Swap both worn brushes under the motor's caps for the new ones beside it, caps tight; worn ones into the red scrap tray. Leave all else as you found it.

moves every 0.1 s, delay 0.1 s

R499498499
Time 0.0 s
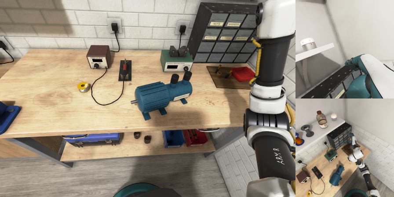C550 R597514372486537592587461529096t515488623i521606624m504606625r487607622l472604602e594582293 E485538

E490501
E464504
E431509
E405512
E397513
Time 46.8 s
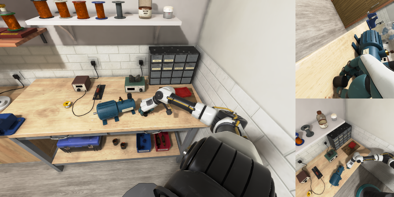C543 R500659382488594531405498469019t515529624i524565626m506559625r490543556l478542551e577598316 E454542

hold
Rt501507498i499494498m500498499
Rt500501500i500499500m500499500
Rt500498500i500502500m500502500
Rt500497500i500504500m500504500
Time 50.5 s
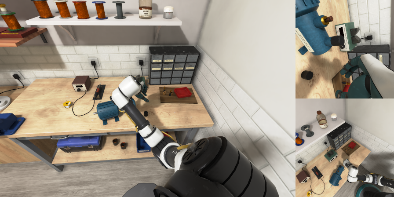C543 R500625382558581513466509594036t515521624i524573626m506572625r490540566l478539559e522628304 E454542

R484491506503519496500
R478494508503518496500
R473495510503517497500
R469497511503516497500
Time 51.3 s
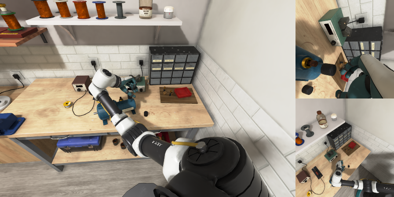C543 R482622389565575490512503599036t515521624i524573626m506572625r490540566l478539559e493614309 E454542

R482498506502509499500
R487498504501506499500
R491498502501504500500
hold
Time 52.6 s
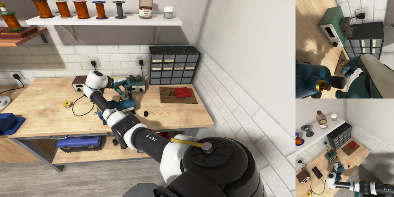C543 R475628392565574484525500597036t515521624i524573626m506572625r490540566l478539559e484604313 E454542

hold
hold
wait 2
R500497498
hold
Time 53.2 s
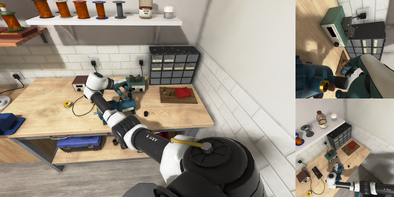C543 R475629391565574484525500597036t515521624i524573626m506572625r490540566l478539559e484604312 E454542

hold
hold
R500499498t500505500i500493500m500495500
R500500498
Ri500493499m500495500
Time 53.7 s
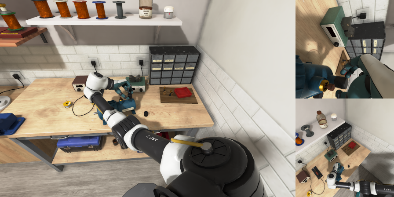C543 R475629391565574484525500597034t515522624i524571626m506571625r490540566l478539559e484604312 E454542

Rt500504500i500493499m500495500
Rt500504500i500498500m500495500
Rt500501500m500499500
R500499498t501516495i498491497m500493496r500500499l501500499
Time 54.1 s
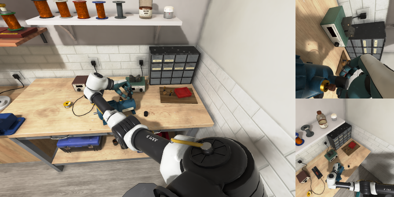C543 R475629391565574484525499597024t515527625i524565626m506565626r490540566l478539559e484604312 E454542

Rt503532487i497483493m499485492r500500497l501500497
Rt505542478i497476490m499478489
Rt505541479m499479490r500500497l500500497
Rm499479490r500500497
Rr500500497l501501498
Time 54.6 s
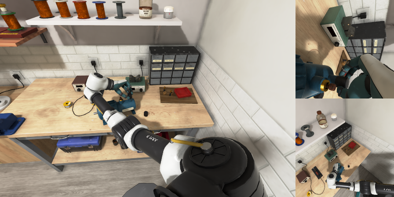C543 R475629391565574484525499597019t516530624i527563625m506564625r490540563l479540556e484604312 E454542

Rr500500497l501501498
R501498499499499500500
R501498498500494500500i493478491m501479489r500501497l500500498
R500498497500488500500
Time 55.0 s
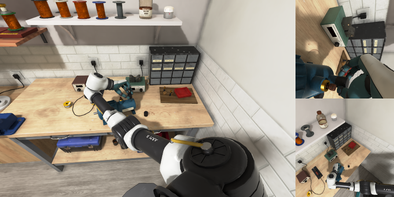C543 R475629391565574484525500597018t515530624i527563625m504564625r490540559l479540554e484604312 E454542

R500498496500484500500
R501498496500483499500r499501499l500501499
R500499496500483499500
R500499496500483500500
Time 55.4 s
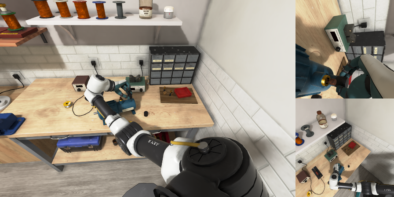C543 R475629391567574495508500600019t517530624i523565625m508564625r490541557l479541552e488611308 E454542

R500499496500483500500i497475490r500502499l500501499
R499499496500483500500
R499499496500482500500t500538480
R499499496500482500500
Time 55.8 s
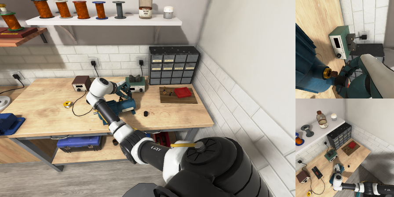C543 R475629391566574509487500599019t519531623i525565626m508564626r490543556l478542551e492618304 E454542

R500499496500482500500
R500499496500483500500
R500499496500483500500
R500499496500483500500
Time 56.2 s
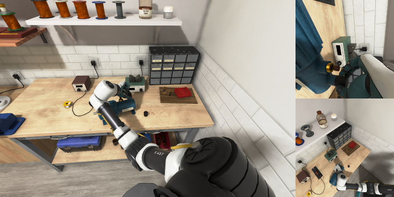C543 R475629391562574524465500594019t518531623i525565626m508565626r490543556l478542551e497623299 E454542

R500499496500483500500
R500499496500484500500
R501499496500489500500
hold
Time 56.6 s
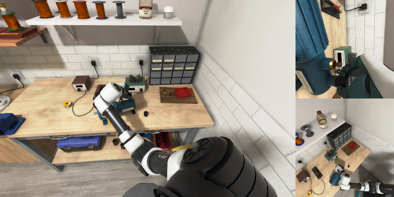C543 R475629390556574537446499584019t516530623i525564626m509565626r490543556l478542551e503627297 E454542

hold
hold
R500498498500500500500
hold
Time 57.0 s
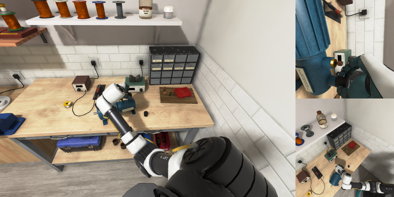C543 R475629390554574540441499581019t516530623i525564626m509565626r490543556l478542551e505628296 E454542

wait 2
Rt501525491i497486495m497486494
Rt500504499i499498499m499497499
Rt500498500i500502500m501502500
Rt500497500i500503500m501504500
Rt500493500i500507500m501507500r500499501l500499501
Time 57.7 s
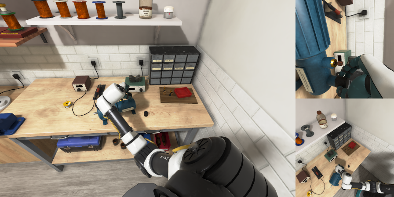C543 R475629390553575540441499581023t516528624i525566626m508566626r490543556l478542551e505628296 E454542

Rt500492500i499507499m499507499r500499502l500500503
Rt500495500i499504499m499503499r500498506l500499504
Ri499501500m498500499r500499504l501498506
Rt499500501m499499500
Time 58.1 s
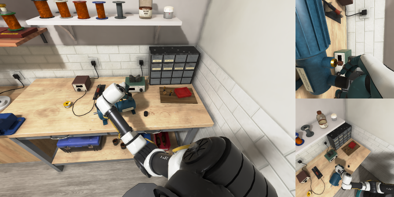C543 R475629390554575540441499581037t516521624i524573625m508574625r490541559l478542554e505628296 E454542

Rr500498503l500500502
Ri500499500r500498503l500500502
Rr500499503
hold
R500498499r500501501l501499501
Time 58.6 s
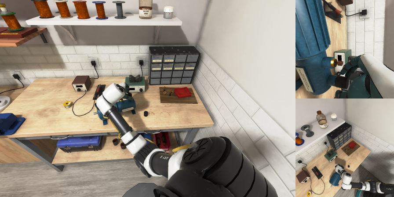C543 R475629390554575539441499581037t515521625i524572625m507573625r490539564l478540559e505628296 E454542

R501497499497500503500r500501501
R502496500494500507500r500501501
R502494501492500511500
R503494501491500512500
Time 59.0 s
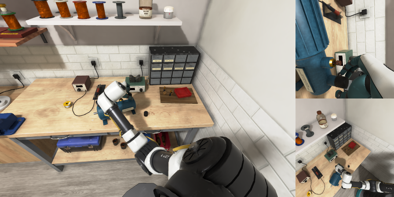C543 R475629391550579536442500581037t515521625i524572625m507573625r490540566l479539560e506627298 E454542

R503494501491500513500
R503494502491500512500
R505495505494500509500
R509496508
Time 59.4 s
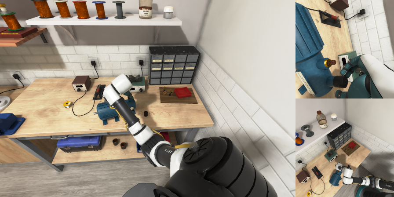C543 R476628391536590526442500581037t515521625i524572625m507573625r490540566l479539560e511625304 E454542

R515498505
R517498498
R499498484
R475498473
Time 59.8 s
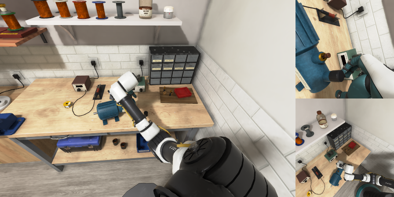C543 R481628392534591525442500581037t515521625i524572625m507573625r490540566l479539560e518625308 E454542

R465498482
R474498501
R499498519m500497500
R522499526m500499500
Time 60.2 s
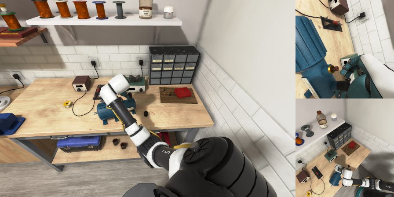C543 R471627389534591525442500581037t515521625i524572625m507573625r490540566l479539560e508625304 E454542

R532498515
R528498498t498503499
R502498478
R474498468
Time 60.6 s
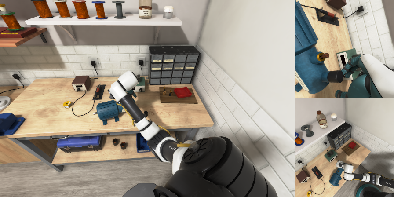C543 R480628393534591525442500581036t515521624i524572625m507572625r490540566l479539560e517624308 E454542

R464497480
R474498501
R500498520m500497499
R523499526
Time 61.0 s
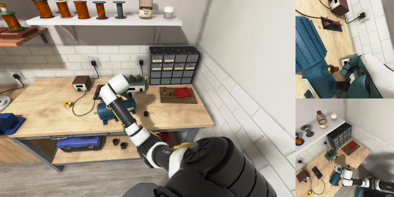C543 R471627389534591525442500581036t515522624i524572625m507573625r490540566l479539560e508625304 E454542

R532498515
R528498498
R501498479
R474498468
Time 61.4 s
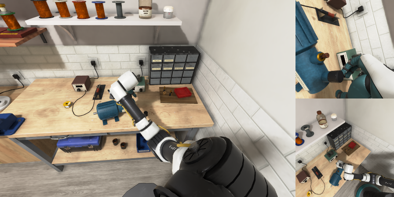C543 R480628393534591525442500581036t515521624i524572625m506572625r490540566l479539560e517624308 E454542

R464498480
R474498501
R500498520
R523498526
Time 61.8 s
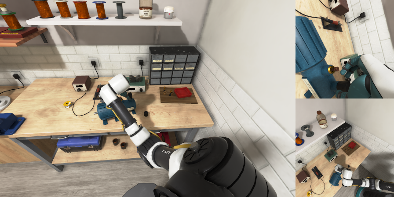C543 R471627390534591525442500581036t515521624i524572625m506572625r490540566l479539560e508625304 E454542

R533499515
R527498498t498503500
R501499479
R474497468
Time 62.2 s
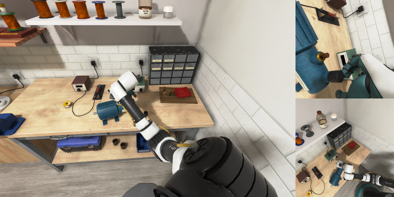C543 R480628393534591525442500581036t515521624i524572625m506572625r490540566l479539560e517624308 E454542

R464498479
R474498500
R500498520
R523498526
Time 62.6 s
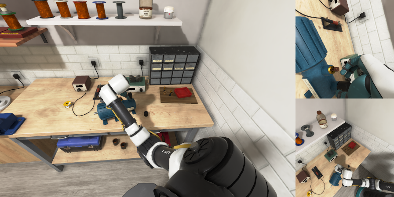C543 R471628389534591525442500581036t515522624i524572625m506572625r490540566l479539560e508625303 E454542

R532498515
R528498498
R502499479
R474498469
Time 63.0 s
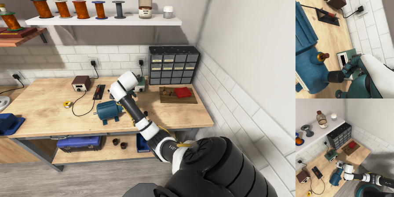C543 R480628393534591525442500581036t515521624i524572625m506572625r490540566l479539560e517624308 E454542

R464498480
R474498501
R500498519
R522498526
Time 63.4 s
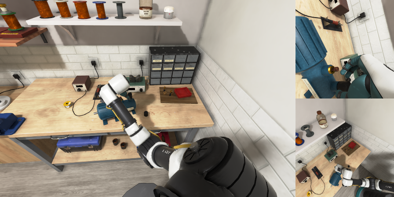C543 R471628390534591525442500581036t515521624i524572625m506572625r490540566l479539560e508625304 E454542

R522498513
R508498495
R495499485
hold
